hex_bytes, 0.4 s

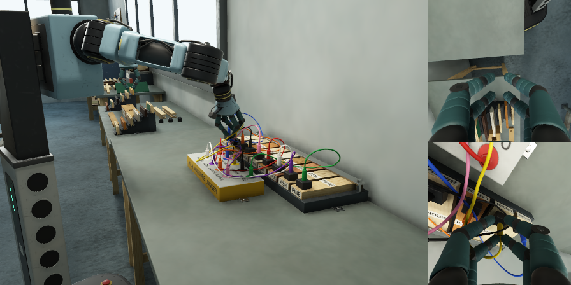R 62 313 1276, 23 93 29, -79 0 62, 13, tips 19 -15 131, 19 15 131, -19 9 129, -19 -7 129. L -392 192 1682, 2 100 -9, -97 0 -26, 14, tips 19 15 131, 19 -15 131, -19 -15 131, -19 15 131. Base. Camera 419, 0 27 96, 100 2 0

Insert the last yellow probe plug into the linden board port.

7F27FF7D4800800800E138008008008008008008008008008008008007FF7FC801800800800E10800800800800800800800800800800800800800800800
